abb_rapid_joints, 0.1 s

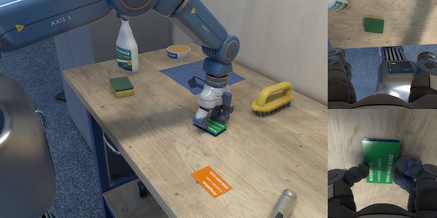R joints -2 69 -10 62 -14 51 -5, 605 -175 24, -2 0 -100, 98 22 -2, 40, tips 0 -33 108, 15 30 109, -15 30 110. L joints -25 24 -14 99 -16 62 111, 460 120 293, 0 0 -100, 0 -100 0, 115, tips 0 72 116, 15 -71 117, -15 -71 117. Torso joints 297. Camera 120 -706 493, 45 73 -52, 85 -52 0
T_ROB_R: MoveAbsJ [-2.1,69.0,-10.2,61.8,-13.8,51.2,-5.1], vmax, fine, tool0;
T_ROB_R: g_MoveTo 40.2;
T_ROB_R: Set_thumb [0.0,-32.5,107.6];
T_ROB_R: Set_index [15.3,30.3,109.5];
T_ROB_R: Set_middle [-15.3,30.3,109.5];
T_ROB_L: MoveAbsJ [-25.5,24.5,-13.8,99.3,-15.7,62.3,110.7], vmax, fine, tool0;
T_ROB_L: g_MoveTo 114.6;
T_ROB_L: Set_thumb [0.0,72.0,115.6];
T_ROB_L: Set_index [15.2,-70.7,117.3];
T_ROB_L: Set_middle [-15.2,-70.7,117.3];
Set_torso [296.9];

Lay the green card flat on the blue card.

T_ROB_R: MoveAbsJ [-1.8,70.0,-10.1,61.3,-13.7,50.6,-5.2], vmax, fine, tool0;
T_ROB_R: g_MoveTo 25.2;
T_ROB_R: Set_thumb [0.0,-28.8,106.3];
T_ROB_R: Set_index [15.3,27.2,108.2];
T_ROB_R: Set_middle [-15.3,27.2,108.3];
